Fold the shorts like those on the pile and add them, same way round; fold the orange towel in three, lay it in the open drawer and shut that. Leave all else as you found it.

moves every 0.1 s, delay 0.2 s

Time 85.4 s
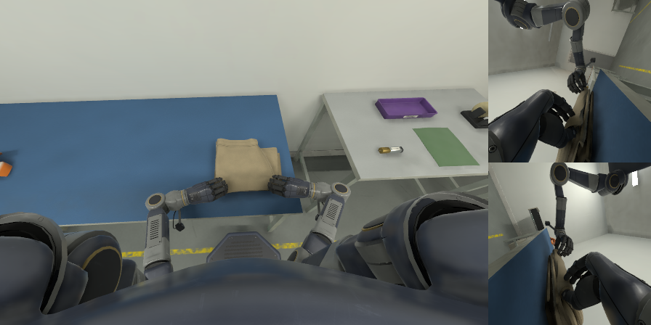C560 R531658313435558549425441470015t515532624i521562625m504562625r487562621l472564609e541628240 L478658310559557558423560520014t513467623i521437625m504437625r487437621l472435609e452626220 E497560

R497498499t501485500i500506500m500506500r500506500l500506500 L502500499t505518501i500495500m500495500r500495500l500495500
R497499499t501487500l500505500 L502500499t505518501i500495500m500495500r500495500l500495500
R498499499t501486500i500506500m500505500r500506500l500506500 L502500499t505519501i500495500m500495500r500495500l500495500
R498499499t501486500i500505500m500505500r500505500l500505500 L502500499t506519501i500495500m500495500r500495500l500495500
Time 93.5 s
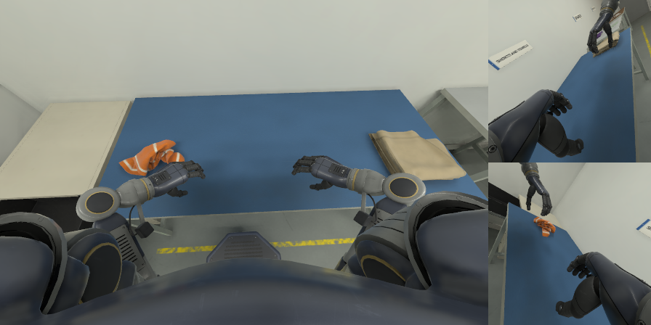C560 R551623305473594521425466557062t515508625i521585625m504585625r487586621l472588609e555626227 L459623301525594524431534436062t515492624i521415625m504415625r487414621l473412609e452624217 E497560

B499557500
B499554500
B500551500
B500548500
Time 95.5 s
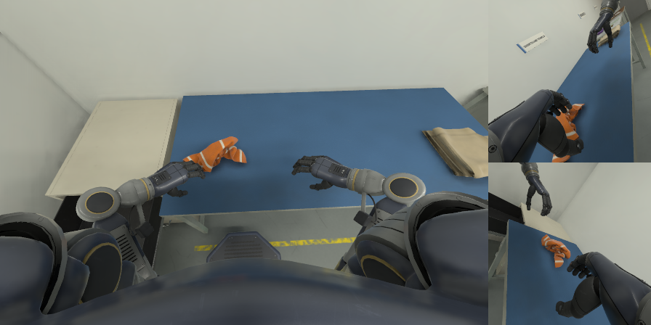C560 R551623305473594521425466557062t515508625i521585625m504585625r487586621l472588609e558626227 L459623301525594524431534436062t515492624i521415625m504415625r487414621l473412609e455624217 E497560

L470505531503507495500t500497500m500503500r500502500l500502500
L470507535504508495500t500493500i500504500m500502500
L471510537504509494500t500499500m500503500r500503500l500502500
L474512538504509494500t500496500m500501500
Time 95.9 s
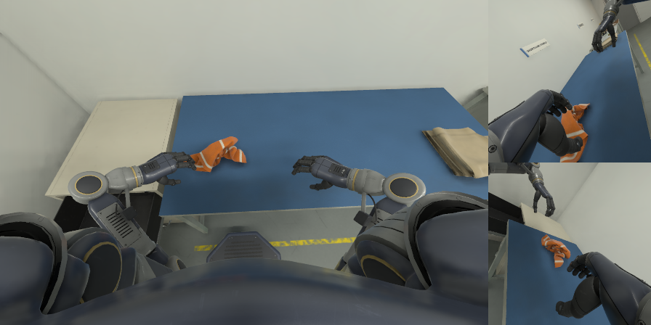C560 R551623305473594521425466557062t515508625i521585625m504585625r487586621l472588609e558626227 L449624311533591525428541444056t515488624i521417625m504416625r487416621l473414609e452629238 E497560

L477514538504510495500t500491500i500505500m500503500r500503500l500502500
L482516538504509495500t500499500i500501500m500501500
L485519537504507495500t500495500i500504500m500503500r500502500l500502500e478488531
L488522535503506495500t500504500i500499500e477488526
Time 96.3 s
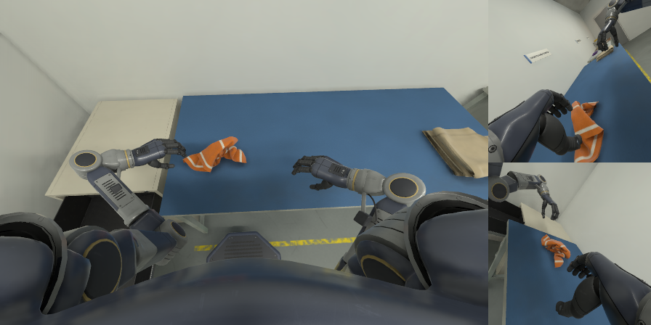C560 R551623305473594521425466557062t515508625i521585625m504585625r487586621l472588609e558626227 L438629328545586525425551458048t515483624i521420625m504418625r487419621l473417609e445627261 E497560

L490525532502506496500i500501500m500503500r500502500l500502500
L494524527502505496500
L496520521502503497500
L498512511501502499500
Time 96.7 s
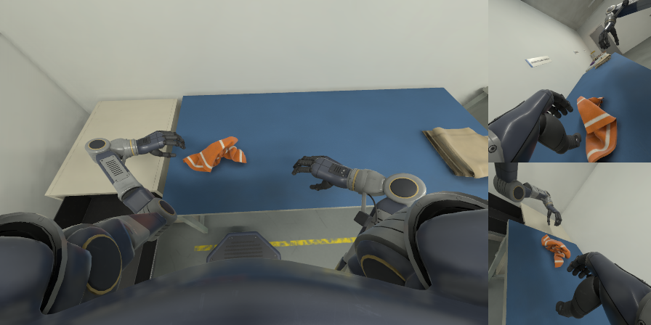C560 R551623305473594521425466557062t515508625i521585625m504585625r487586621l472588609e558626227 L433639344554581523426559468045t515483624i521422625m504421625r487421621l473419609e436621274 E497560

hold
hold
hold
L504501496502499499500
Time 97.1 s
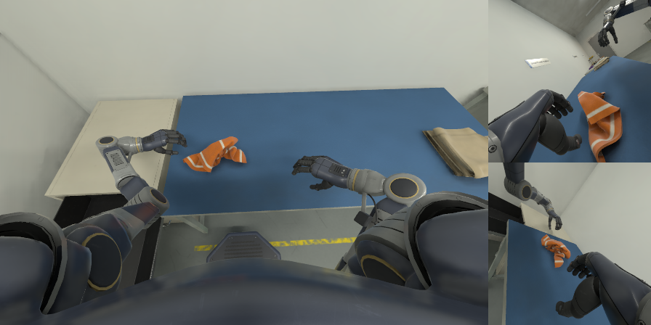C560 R551623305473594521425466557062t515508625i521585625m504585625r487586621l472588609e558626226 L431644350558579522426562472046t515484624i521423625m504422625r487422621l473420609e431617279 E497560

L506503492504498497500t500499500
L509506491505498496500
L511508491506499496500t500500501l500501500
L512509492507498495500
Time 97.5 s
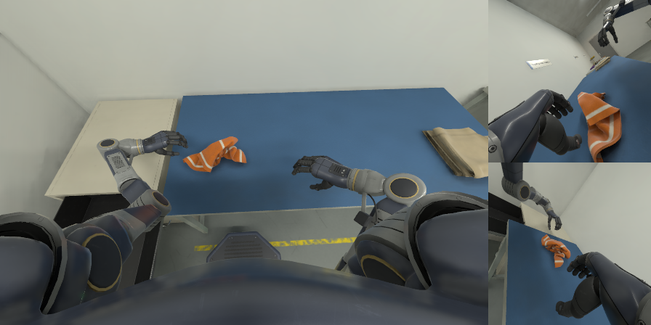C560 R551623305473594521425466557062t515508625i521585625m504585625r487586621l472588609e558626226 L432645349558578524427563473046t515484624i521423625m504422625r487422621l473420609e433619277 E497560

L514511494507498494500t500499500r500501500
L515513496507498494500m500501500
L516515498507498494500
L517517501505499496500
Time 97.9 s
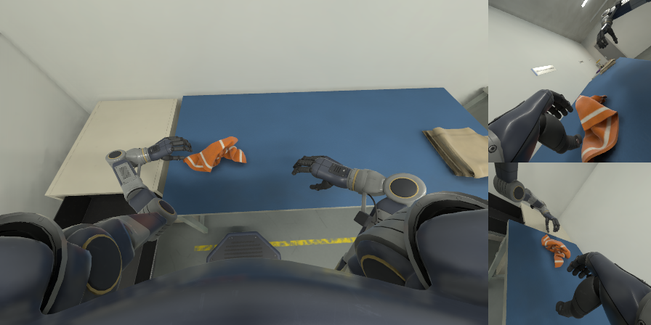C560 R551623305473594521425466557062t515508625i521585625m504585625r487586621l472588609e558626227 L437648346562571533433570477046t515484625i521423625m504422625r487422621l473420609e437622272 E497560

L517518503503499498500t500501500
L518513506
L518507507
L517503507
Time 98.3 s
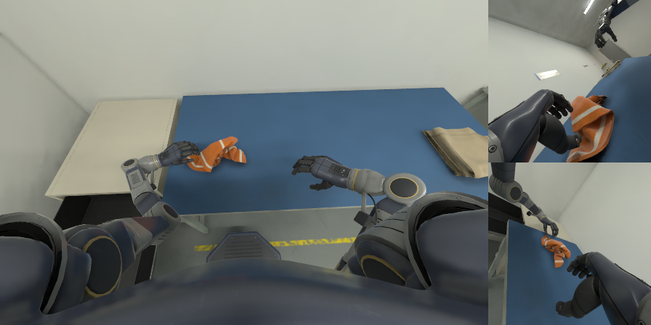C560 R551623305473594521425466557062t515508625i521585625m504585625r487586621l472588609e558626227 L445656347567563540439577482044t515483624i521423625m504423625r487423621l473420609e440623270 E497560

L515501506
L509500503
hold
hold
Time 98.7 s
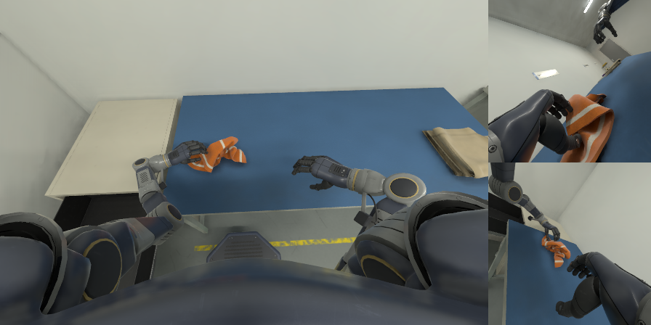C560 R551623305473594521425466557062t515508625i521585625m504585625r487586621l472588609e558626227 L453658350567563540439577482045t515483624i521423625m504423625r487423621l473420609e442623270 E497560

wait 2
Lt500498500i500501500m500501500r500501500l500501500
L501500499t500493499i500503500r500506500l500506500
L502500500t501479496i500511498m500505499
L502501500t503466490i499518496m500509498r500505500l500505500
Lt503466487i499519495m500511497r500504500l500504500
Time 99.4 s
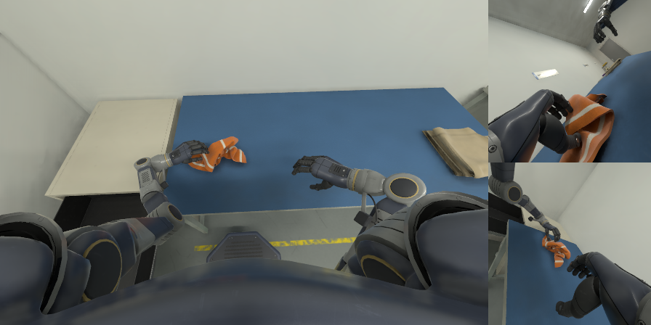C560 R551623305473594521425466557062t515508625i521585625m504585625r487586621l472588609e558626227 L454659351566563541439577482040t515480624i521425625m504424625r487426621l473424609e442623270 E497560

Lt503477490i499515496m500511498r500505500l500505500
L500500500t502487495i500513497m500508499r500507500l500507500
Lm500506500r500506500l500506500
Lt501490497m500505500r500506500l500506500
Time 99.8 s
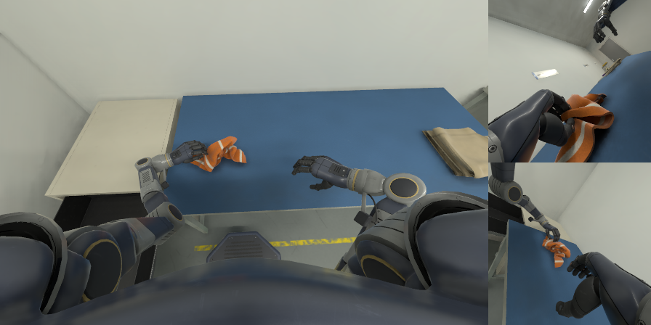C560 R551623305473594521425466557062t515508625i521585625m504585625r487586621l472588609e558626227 L454659351567563541439577482001t517453617i520436623m504437622r487432621l473430609e442623270 E497560

Lt501492497i499513497r500505500l500505500
Lt500493498i499512497r500504500l500504500
Lt501490496i499514496m500504499r500503500l500503500
Lt502485493i500517494m500506498r500503500l500503500
